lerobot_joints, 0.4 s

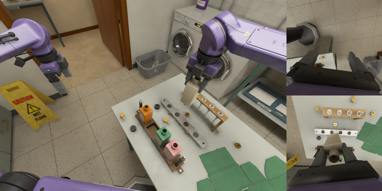R joints 123 39 72 98 79 110 57, 493 -147 287, 1 -1 -100, -60 -80 0, 50. L joints 153 69 34 103 -35 -110 -11, 464 401 257, 0 0 -100, 94 33 0, 94. Torso joints 800. Base. Camera 125 10 650, 62 8 -78, 13 -99 0
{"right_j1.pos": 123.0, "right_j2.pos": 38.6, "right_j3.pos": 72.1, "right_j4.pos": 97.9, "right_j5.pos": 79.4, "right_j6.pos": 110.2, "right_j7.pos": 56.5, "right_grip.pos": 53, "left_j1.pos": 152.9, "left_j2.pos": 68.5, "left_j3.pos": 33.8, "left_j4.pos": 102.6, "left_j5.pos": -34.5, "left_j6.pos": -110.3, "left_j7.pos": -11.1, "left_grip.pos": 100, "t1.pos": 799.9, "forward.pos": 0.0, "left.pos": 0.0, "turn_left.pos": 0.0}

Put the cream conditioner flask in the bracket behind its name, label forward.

{"right_j1.pos": 122.6, "right_j2.pos": 29.1, "right_j3.pos": 77.6, "right_j4.pos": 103.7, "right_j5.pos": 84.6, "right_j6.pos": 106.5, "right_j7.pos": 24.8, "right_grip.pos": 42, "left_j1.pos": 153.0, "left_j2.pos": 68.6, "left_j3.pos": 33.8, "left_j4.pos": 102.6, "left_j5.pos": -34.6, "left_j6.pos": -110.3, "left_j7.pos": -11.1, "left_grip.pos": 100, "t1.pos": 799.9, "forward.pos": 0.0, "left.pos": 0.0, "turn_left.pos": 0.0}
